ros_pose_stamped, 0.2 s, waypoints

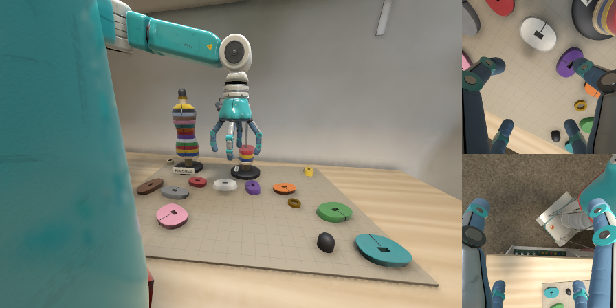R 311 -221 439, -28 -20 -94, -9 98 -19, 126, tips 0 -73 123, 72 0 123, 0 72 123, -72 0 123. L 361 395 145, -1 -1 -100, 74 67 -1, 96, tips 0 55 123, 55 0 123, 0 -55 123, -55 0 123. Base. Head 56 18. Camera 129 77 261, 54 78 -31, 82 -57 0
right_pose: {position: {x: 0.3114, y: -0.2215, z: 0.4388}, orientation: {x: 0.032, y: -0.984, z: 0.099, w: 0.146}}
right_gripper: {position: 0.1261}
right_thumb: {thumb_x: 0.0000, thumb_y: -0.0725, thumb_z: 0.1232}
right_index: {index_x: 0.0724, index_y: 0.0000, index_z: 0.1233}
right_middle: {middle_x: 0.0000, middle_y: 0.0724, middle_z: 0.1233}
right_ring: {ring_x: -0.0724, ring_y: 0.0000, ring_z: 0.1233}
left_pose: {position: {x: 0.3614, y: 0.3951, z: 0.1452}, orientation: {x: -0.408, y: -0.913, z: 0.006, w: 0.003}}
left_gripper: {position: 0.0965}
left_thumb: {thumb_x: 0.0000, thumb_y: 0.0551, thumb_z: 0.1233}
left_index: {index_x: 0.0550, index_y: 0.0000, index_z: 0.1232}
left_middle: {middle_x: 0.0000, middle_y: -0.0548, middle_z: 0.1234}
left_ring: {ring_x: -0.0546, ring_y: 0.0000, ring_z: 0.1233}
base: {forward: 0.0000, left: 0.0000, turn_left: 0.000}
head: {pan: 0.969, tilt: 0.318}

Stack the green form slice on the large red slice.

right_pose: {position: {x: 0.3123, y: -0.2218, z: 0.4382}, orientation: {x: 0.032, y: -0.985, z: 0.097, w: 0.141}}
right_ring: {ring_x: -0.0723, ring_y: 0.0000, ring_z: 0.1233}
left_pose: {position: {x: 0.4299, y: 0.3359, z: 0.1152}, orientation: {x: -0.665, y: -0.747, z: 0.004, w: 0.002}}
left_gripper: {position: 0.0961}
left_thumb: {thumb_x: 0.0000, thumb_y: 0.0544, thumb_z: 0.1233}
left_index: {index_x: 0.0554, index_y: 0.0000, index_z: 0.1232}
left_middle: {middle_x: 0.0000, middle_y: -0.0551, middle_z: 0.1233}
left_ring: {ring_x: -0.0549, ring_y: 0.0000, ring_z: 0.1232}
base: {forward: -0.0003, left: 0.0000, turn_left: 0.001}
head: {pan: 0.967, tilt: 0.320}
